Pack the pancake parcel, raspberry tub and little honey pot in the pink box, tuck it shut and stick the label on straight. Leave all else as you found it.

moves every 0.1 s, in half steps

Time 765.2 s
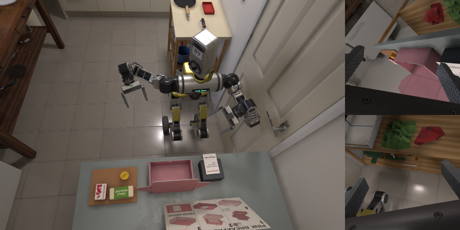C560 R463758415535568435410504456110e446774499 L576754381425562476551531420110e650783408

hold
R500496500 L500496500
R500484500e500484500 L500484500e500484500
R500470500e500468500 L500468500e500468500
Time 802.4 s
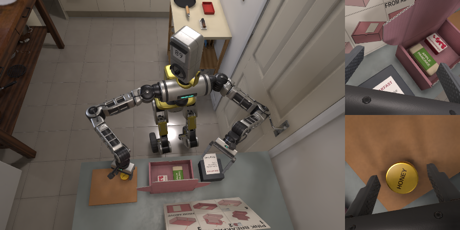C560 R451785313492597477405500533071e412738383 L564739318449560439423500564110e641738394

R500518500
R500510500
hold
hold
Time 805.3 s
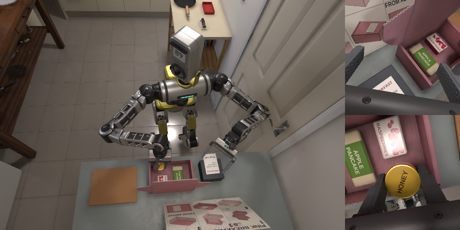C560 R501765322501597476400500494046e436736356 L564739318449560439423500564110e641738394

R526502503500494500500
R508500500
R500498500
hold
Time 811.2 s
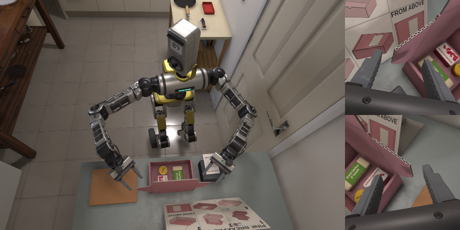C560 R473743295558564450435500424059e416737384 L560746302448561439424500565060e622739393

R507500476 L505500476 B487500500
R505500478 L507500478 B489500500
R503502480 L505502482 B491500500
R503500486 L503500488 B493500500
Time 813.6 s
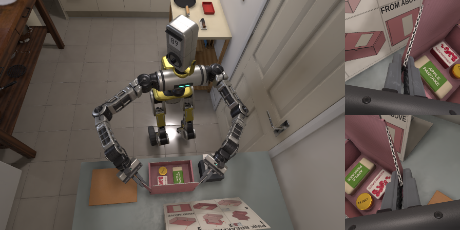C560 R481750296560563451437500423005e420740384 L552753302447560440424499565006e613742396

R499508516502506504500 L497506516502494498500
R503506518502508504500 L493506516502492498500
R507506516502516502500 L491504515502484498500
R509504514500524502500 L489502511500476498495
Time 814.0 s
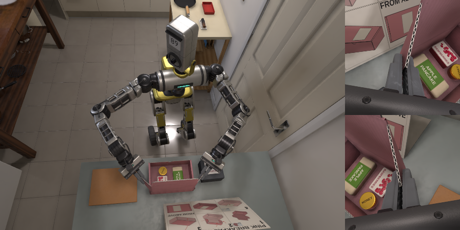C560 R482751299555564446430500428003e417739387 L551753305453561436419500559004e615743397

R513504511502532502500 L486502509500468500500
R513502509502536500500 L486500507500464500500
R515502509502538500500 L486500505502462500500e483486491
R515502509502538500500 L484500505502462502500e477482487
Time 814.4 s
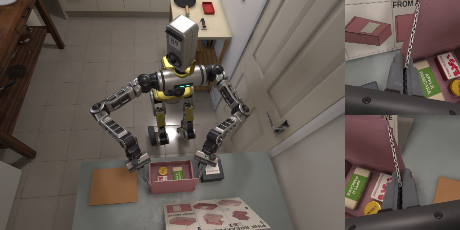C560 R485751301538564434414499450003e416738388 L548753307473561425406501534002e614741396

R514502507500538498500 L484500505500462502500e469490486
R514504507500538498500 L484502505500462500500e459494482
R514504507498538498500 L484502503498464500500e459494484
R514504507496536498516 L484502503496464502500e459494486
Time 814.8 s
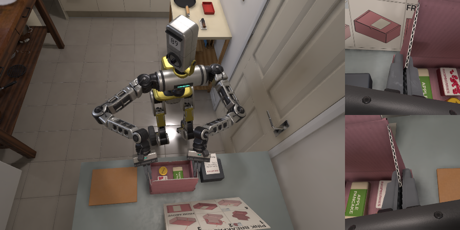C560 R487751303521563425404499473003e420739384 L545753308493559420400501510002e606739392

R517506509496532498500 L486504505494466502500
R519506511496524498524 L486506507492470500500
R521508515498508498500 L489508511488480501500
R523510519500492500507 L493510512484488499500
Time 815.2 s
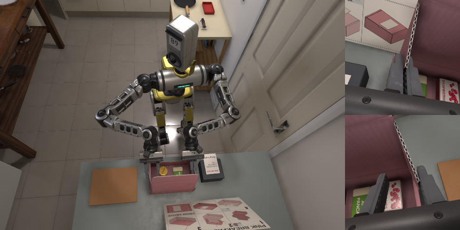C560 R492753306509561421401500488051e424740380 L543754309511552415401499486002e598739390

R521510521500480500500 L495512512480496499500
R521510523498474500500 L497514514478498499500
R513512523498472498500 L497516514474500497500
R507516522496472498500 L497516514474500497500
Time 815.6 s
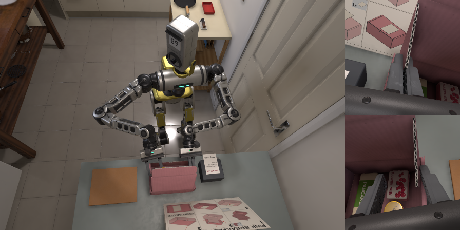C560 R495756311524560423404500470051e421741384 L542757312514535407401498484002e600745391

R501516522494474498500 L497518514474502497500
R497518522496476498500 L497518514472504495500e512522507
R495520520496478496500 L497520514472504495500e510522507
R495520516494478496500 L499518514474504495500e511526509
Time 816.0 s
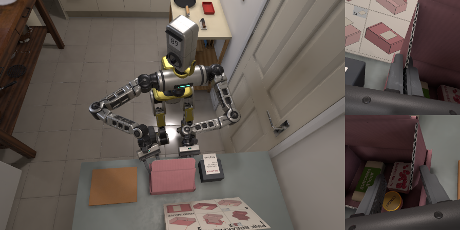C560 R494759315538556426411500454051e414741392 L542761315513515402401497486002e602750393

R495520514496480498500 L499518512474506493500e511522509
R495518514496482498500 L499518510476506493500
R497514510498486498500 L498514508482506495500
R498508506498490498500 L498510506490504497500
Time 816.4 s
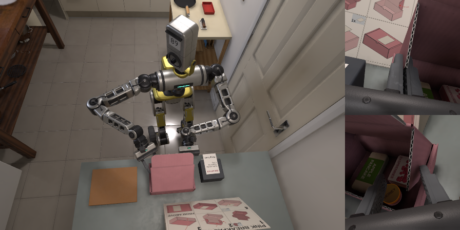C560 R493763318547553430417500444051e409740398 L542764317510499401401499490002e604754395

R500504502
hold
L498502500500502500500
hold
R500498502
R493488512
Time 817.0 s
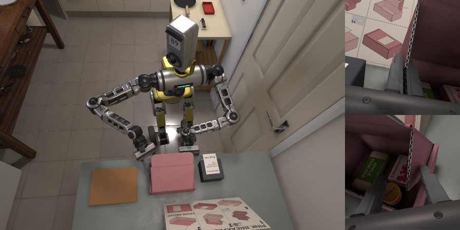C560 R493763318548553430418500443051e409740399 L542765317510498401401499490002e604755395

R483474525500498500503
R470454540500494500500
R462442544502490500505
R463440528504480502500
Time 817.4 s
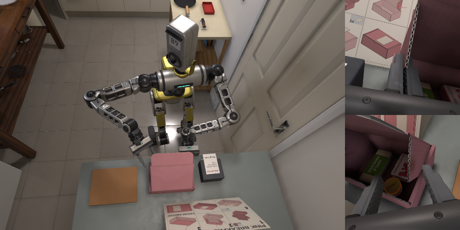C560 R487754325551553432420500440059e404735408 L542765317509498400400499491002e604755395

R472442503504466502506
R479446479506454500500
R484448467506446500505
R488448463506442500500
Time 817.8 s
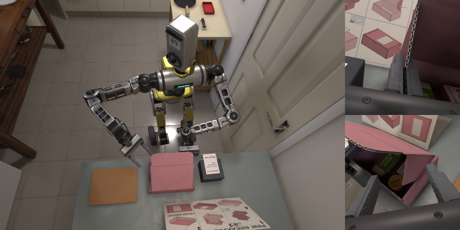C560 R482742322568556453442503419070e406734404 L542765317509498400400499491002e604755395

R490450462506444500504
R490452464506446500500e565494402
R492456466506448500500e577480404
R514466465504454500500e593470407
